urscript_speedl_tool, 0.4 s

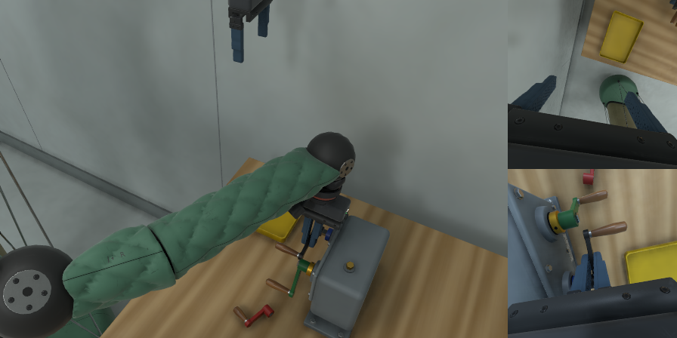R 125 715 514, -8 99 -15, -87 0 49, 6. L 0 435 814, 0 100 0, -42 0 -91, 110. Camera 821, 1 71 71, 100 -1 0

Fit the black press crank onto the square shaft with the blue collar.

speedl(in_tool([-0.001, -0.024, 0.000, 0.00, 0.00, 0.00]), a=5) # right
rq_move(254) # right
speedl(in_tool([0.000, 0.000, 0.000, 0.00, 0.00, 0.00]), a=5) # left
rq_move(0) # left
